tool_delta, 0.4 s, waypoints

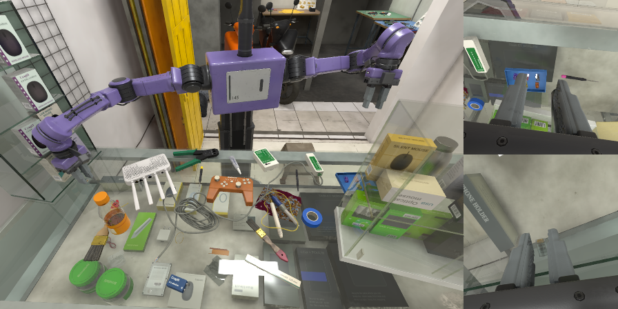R -548 584 525, 0 100 0, -27 0 -96, 20. L 511 385 694, -4 97 -25, 99 0 -14, 34. Base. Camera 1608, 0 67 74, 100 1 0

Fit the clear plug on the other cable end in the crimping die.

R500500514500500500500 L500500500 B500500500
